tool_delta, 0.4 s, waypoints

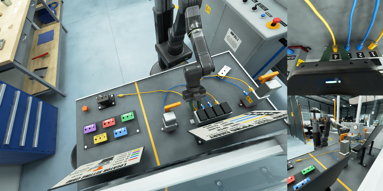R 172 743 273, 13 85 -51, 97 0 26, 31. Base. Camera 789, -15 88 45, 99 17 0

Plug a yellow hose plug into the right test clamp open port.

R502500498500501500499 B500500500
